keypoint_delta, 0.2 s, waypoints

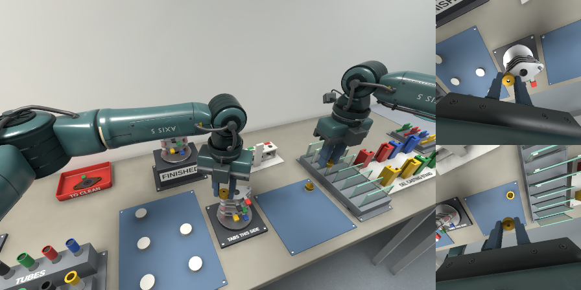R 283 347 395, 0 100 0, 95 0 30, 25. L 15 386 325, 0 100 0, 97 0 -23, 25. Base. Head 0 37. Camera 504, 0 60 80, 100 0 0

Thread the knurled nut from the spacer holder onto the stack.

R500500500505500501496500499 L501500500485500482515500518 B500500500
